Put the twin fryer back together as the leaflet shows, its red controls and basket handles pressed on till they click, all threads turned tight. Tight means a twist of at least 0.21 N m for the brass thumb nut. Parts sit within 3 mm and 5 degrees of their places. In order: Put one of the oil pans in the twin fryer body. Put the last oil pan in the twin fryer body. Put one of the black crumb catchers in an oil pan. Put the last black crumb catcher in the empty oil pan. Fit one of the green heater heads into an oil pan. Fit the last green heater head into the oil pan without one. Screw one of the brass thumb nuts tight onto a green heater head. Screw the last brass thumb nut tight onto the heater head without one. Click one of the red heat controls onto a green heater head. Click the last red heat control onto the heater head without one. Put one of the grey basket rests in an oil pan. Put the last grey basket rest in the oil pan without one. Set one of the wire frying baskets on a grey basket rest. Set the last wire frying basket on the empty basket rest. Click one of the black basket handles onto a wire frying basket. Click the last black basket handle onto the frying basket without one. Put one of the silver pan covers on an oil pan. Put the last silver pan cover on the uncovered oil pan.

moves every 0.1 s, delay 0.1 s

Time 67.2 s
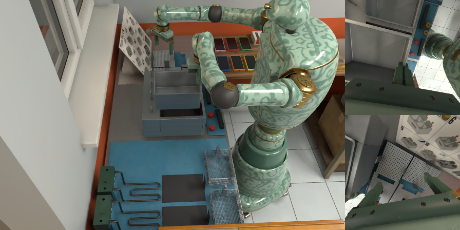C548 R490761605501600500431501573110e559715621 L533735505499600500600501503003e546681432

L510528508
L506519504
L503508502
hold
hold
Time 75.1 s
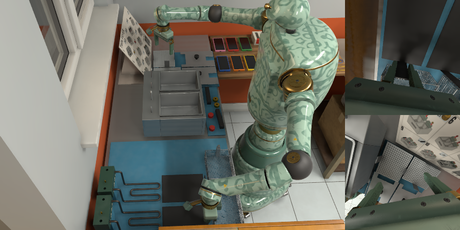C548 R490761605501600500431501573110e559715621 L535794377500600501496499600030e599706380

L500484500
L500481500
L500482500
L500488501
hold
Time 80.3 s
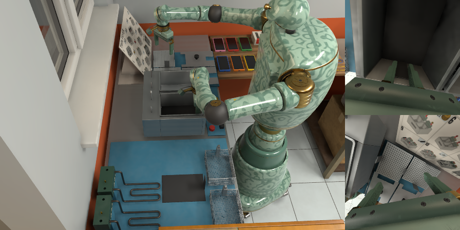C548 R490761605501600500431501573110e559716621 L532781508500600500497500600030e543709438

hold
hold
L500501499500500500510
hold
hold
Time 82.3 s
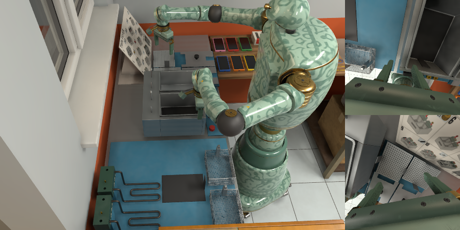C548 R490761605501600500431501573110e559716621 L532764483500600501497499600050e552698414

L501510442
L501513442
L501514443499499500500
L501514443
L501514443
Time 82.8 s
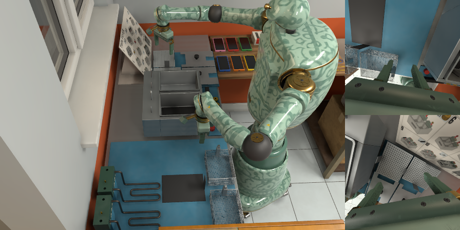C548 R490761605501600500431501573110e559716621 L533769453500600501497499600050e572701393

L501514443
L501513444
L501512448
L500511454
L500508466
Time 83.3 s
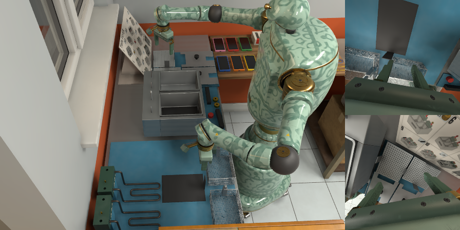C548 R490761605501600500431501573110e559716621 L533776424500600501496499600050e590703383

L500505478
L501502490
hold
hold
hold
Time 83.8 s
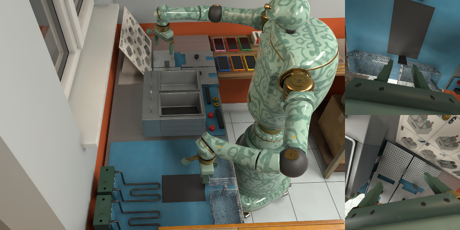C548 R490761605501600500431501573110e559716621 L533779414500600501496499600050e595704381

hold
hold
L500500501
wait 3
L501505500
L501512500
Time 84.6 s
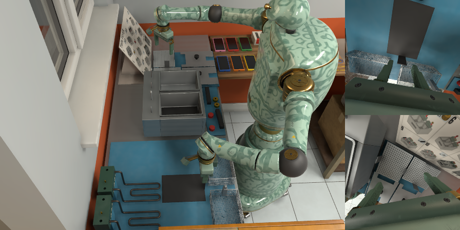C548 R490761605501600500431501573110e559716621 L533779414500600500496500600050e595704381

L501520500
L501524500
L501524500
L501522500
L501517500
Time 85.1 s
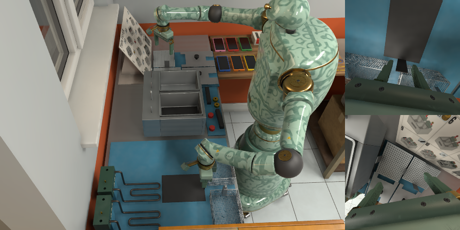C548 R490761605501600500431501573110e559716621 L533790414500600501496499600050e593706382

L500511500
L500505500
hold
L501500500
L501500500499500500460
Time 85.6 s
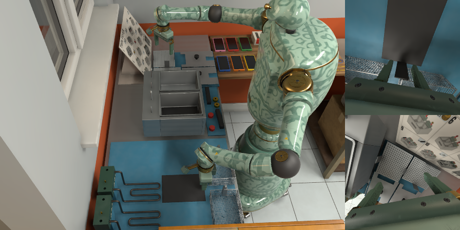C548 R490761605501600500431501573110e559716621 L533794414500600500496500600050e591708383

L501500500499500500460
L500499500500500500465
hold
L500498500
L500491500
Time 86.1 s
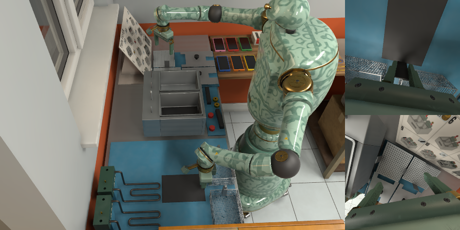C548 R490761605501600500431501573110e559716621 L534794414500600500496500600030e591708383

L500484500
L500481500
L501483501
L501489500
L500495500
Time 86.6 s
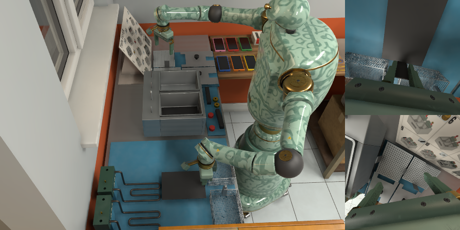C548 R490761605501600500431501573110e559716621 L534787414500600500496500600030e593706382

hold
hold
L500491501
L501482504
L502472510500499501500
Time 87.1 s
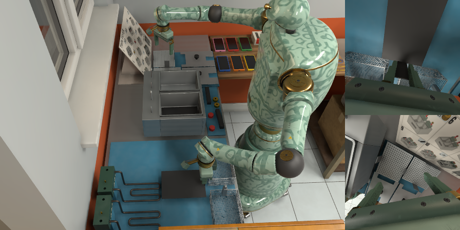C548 R490761605501600500431501573110e559716621 L533785415500600500496500600030e593706382

L502466518500497501500
L503466531500496500500e492491502
L503471543500495500500e482491506
L503476550500495500500
L504478552501494500500
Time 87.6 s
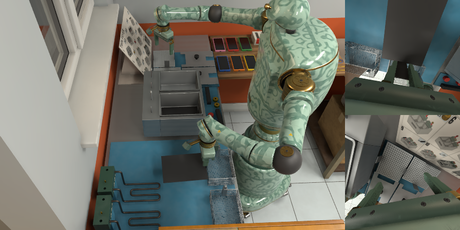C548 R490761605501600500431501573110e559716621 L535770429500600499490501599030e591702382

L504478552501494500500
L504478552501494501500
L504479552501494501500
L504479552501494500500
L504480552500494500500
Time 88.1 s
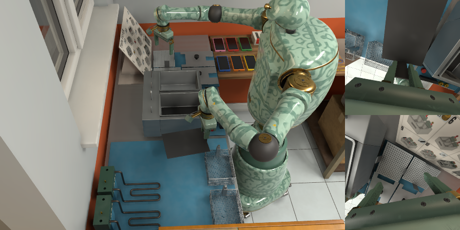C548 R490761605501600500431501573110e559716621 L537759456500600500479500598030e574698391

L504482553500494500500
L505484553501494500500
L505486553501494501500
L504488548501494501500
L503490542501495501500
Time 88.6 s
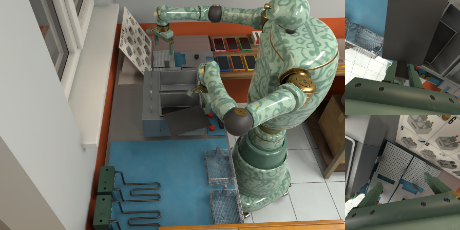C548 R490761605501600500431501573110e559716621 L538751483500600499468501595030e555689410

L502492531501496501500
L502494520
L501497509500499500500
L501499503
hold
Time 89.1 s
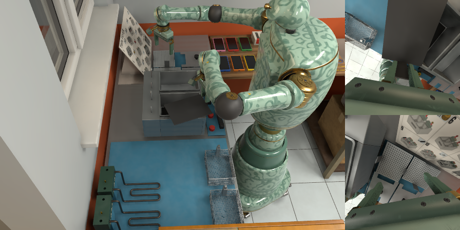C548 R490761605501600500431501573110e559716621 L539748495500600500463500593030e549684423

hold
hold
hold
L501499499
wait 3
B500501496
L500499499 B498504485
B496508470
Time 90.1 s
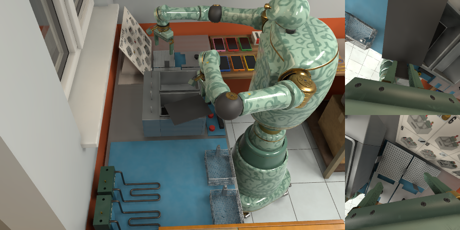C548 R490761605501600500431501573110e560716621 L539748495500600500464500593030e548685423

B494513454
B494516441
L501499500 B493519432
B492520428
B492521426
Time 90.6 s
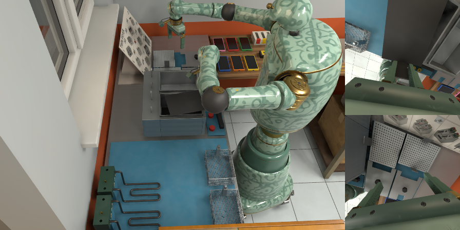C548 R509761622501600500445501583110e581715625 L539748504500600500480500598030e536685432

B492520429
B493518437
B494514448
B496510462
B497506478
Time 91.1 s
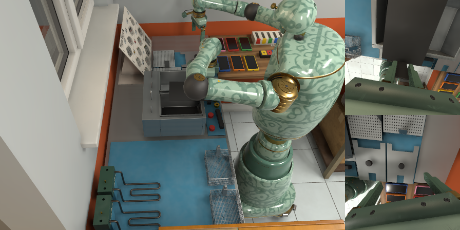C548 R541761638501600500466501594110e611716625 L542748517500600500504500600030e522685448

hold
hold
hold
hold
hold
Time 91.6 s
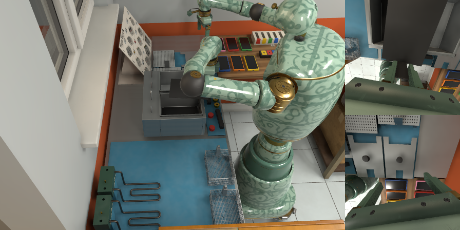C548 R546761640501600500470501595110e616716624 L543748519500600500507500600030e520685451

hold
L498500506
L495502514500499500500
L491504525500497501500
L487506534500496501500
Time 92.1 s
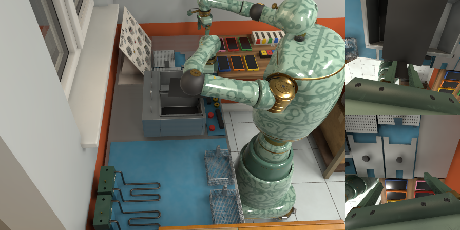C548 R546761640501600500470501595110e616716624 L542749523500600499506501600030e520685453

L484507541501496501500
L483508545501495501500
L484508542501495501500
L486507536501496501500
L490506526
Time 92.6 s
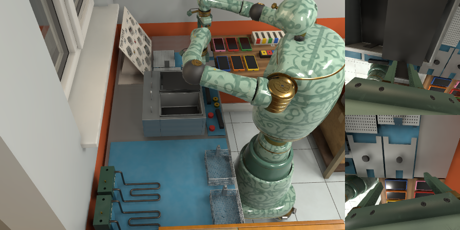C548 R546761640501600500470501595110e616716624 L533753544500600499498501600030e523689471

L494505516501498501500
L497503507
L499500502
hold
hold
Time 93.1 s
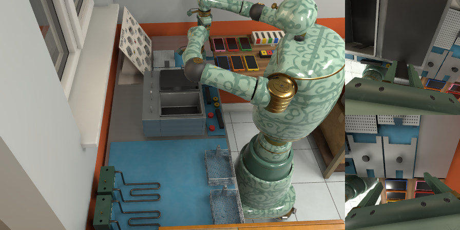C548 R546761640501600500470501595110e616716624 L531755550500600500496500600030e525691478

L501504499
L501510499499501500500
L501513499
L501515500
L501522500
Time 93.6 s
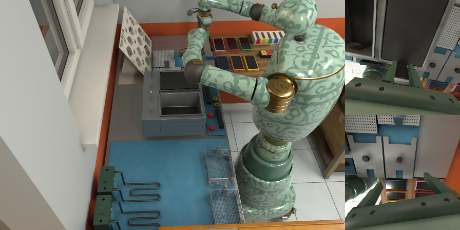C548 R546761640501600500470501595110e616716624 L531760550500600499497501600030e525694478

L501529500
L500534499
L500535499
L500530499
L501523499
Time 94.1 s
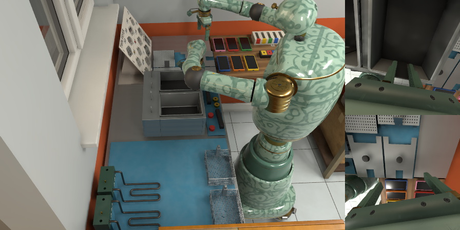C548 R546761640501600500470501595110e616716624 L531776550501600499497501600030e525703479

L501517500
L501512500
hold
L500501499
hold
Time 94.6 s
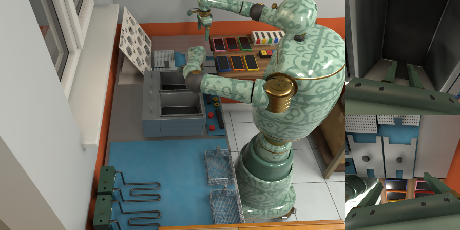C548 R546761640501600500470501595110e616716624 L531783550500600500497500600030e526709480

hold
L500499500500500500510
hold
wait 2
L501498500
L501491500
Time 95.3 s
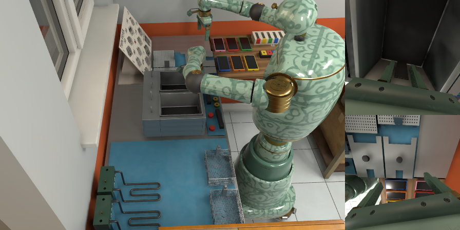C548 R546761640501600500470501595110e616716624 L531783550500600500497500600040e526709480

L500482500
L500469499
L500461499e497479496
L499464497
L497473492500500501540
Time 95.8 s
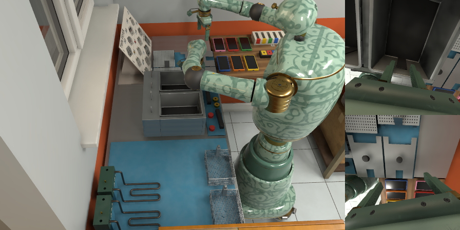C548 R546761640501600500470501595110e616715624 L531771550500600500497500600040e525702479

L491484481500500502540
L486493470500500503540
L480498458499500503535
L476498450499500504500
L475498447500500505500
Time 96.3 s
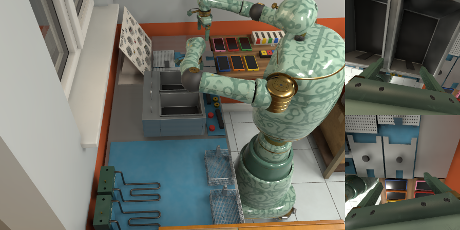C548 R546761640501600500470501595110e616715624 L525764538496600500497500600108e521696467

L475499447500500505500
L474499447499500505500
L474499446499500505500
L474499446499500505500
L474499446499500505500
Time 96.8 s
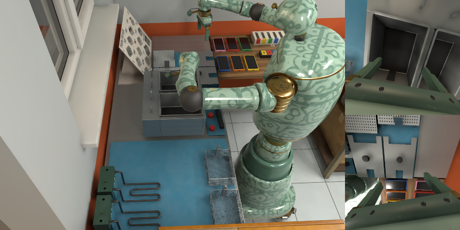C548 R546761640501600500470501595110e616715624 L514763514488599500497500600108e520695439

L474498447500500505500
L474498447500499505500
L475499447499499505500
L475499447499500505500
L475499447499500505500
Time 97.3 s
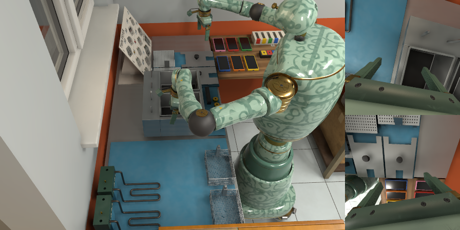C548 R546761640501600500470501595110e616715624 L499763483479598500497500600108e528697414

L474500447499500505500
L474501447500500505500
L474501447500500505500
L475502446499499505500
L475503447499499505500
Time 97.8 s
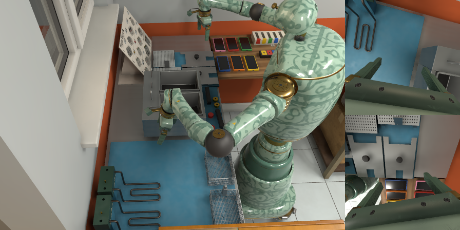C548 R546761640501600500470501595110e616715624 L486763456470596500497499600108e541699395

L475503447500500505500
L475502447500500505500
L475502447500500505500
L474502447499500506500
L475502447499500506500
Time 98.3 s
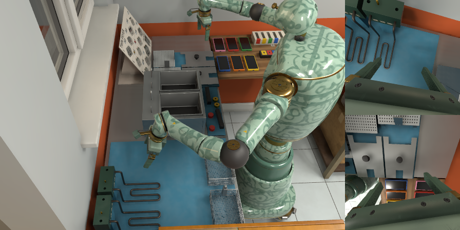C548 R546761640501600500470501595110e616715624 L473765428463593500497499600108e551700386

L475503447500500505500
L475503448500500505500
L474502448500500505500
L475502448500499506500
L475502449500499506500
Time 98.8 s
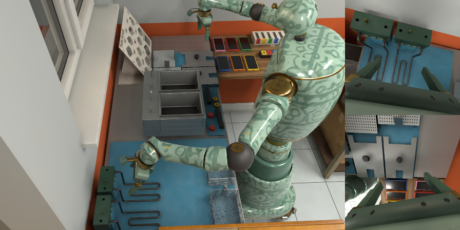C548 R546761640501600500470501595110e616715624 L459766400455589499497499600108e553701385

L477502452499500505500
L479502459499500504500
L485502470500500503500
L490501481500500502500
L495500491
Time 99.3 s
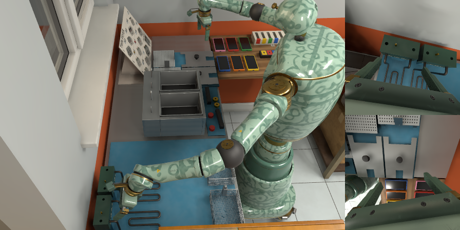C548 R546761640501600500470501595110e616715624 L449767377448585499497499600108e547703390

hold
hold
hold
L500499500
L500501500
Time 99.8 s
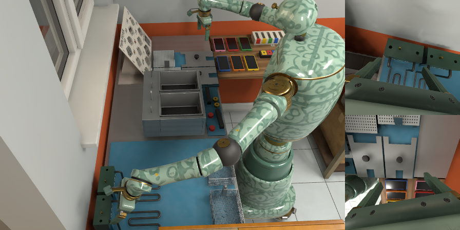C548 R546761640501600500470501595110e616715624 L447768375447585499497499600108e545704391

L501508500500499501500
L501517500
L501524500
L501528501
L501524501
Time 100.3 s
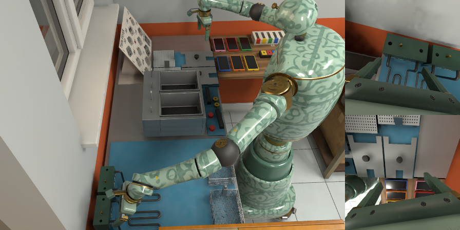C548 R546761640501600500470501595110e616715624 L447775375447585498496499600108e544706392

L500517500
L500508499
hold
hold
L501499500500500500460
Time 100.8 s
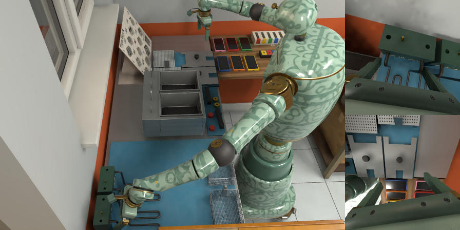C548 R546761640501600500470501595110e616715624 L447782375447584498496499600108e542710395

L501499500500500500460
L500500500500500500460
L500500500500500500490
L500498500500500500490
L500492500500500500490
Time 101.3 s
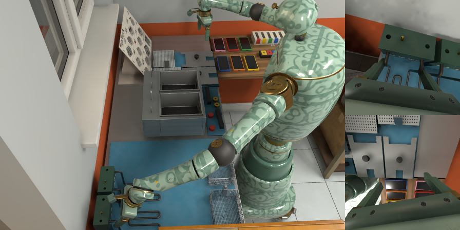C548 R546761640501600500470501595110e616715624 L447782375447585498496499600088e542710395

L500484500
L500479500
L502478500
L501485500
hold
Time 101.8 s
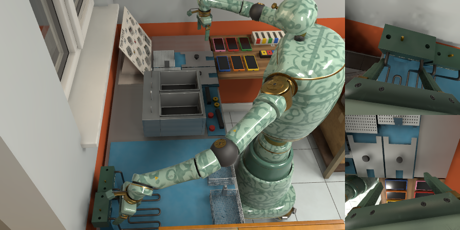C548 R546761640501600500470501595110e616715624 L448775375447585498496500600088e544707393

hold
hold
L502490501500494501500
L504480502500487501500
L506467505500479501500
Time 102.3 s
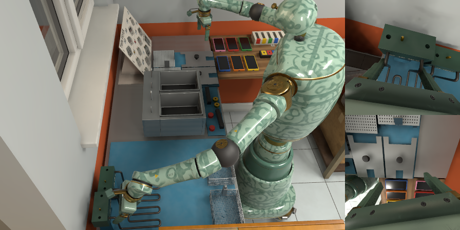C548 R546761640501600500470501595110e616715624 L448772375448585495490500599088e545706392

L508458507500472500500
L510450509500465500500
L511448511500464500500
L512454519500471501500
L514465528500482500500
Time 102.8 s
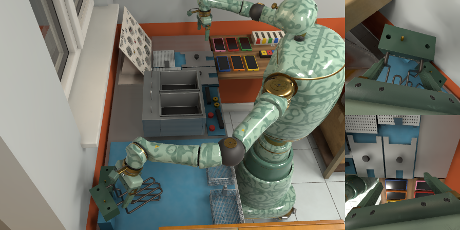C548 R546761640501600500470501595110e616715624 L452750379460586468439500579088e547700389

L516479540500494500500
L517490549500504500500
L518495555499509501500
L519496556500510501500
L519496557500509500500e496496501
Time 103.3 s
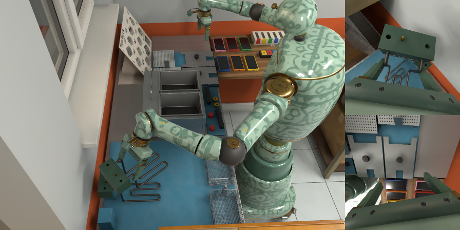C548 R546761640501600500470501595110e616715624 L460743402460585466436500577088e548699389

L519497556500509500500
L519496557500510500500
L520497557500510500500
L520497557500510500500
L519497557499510500500
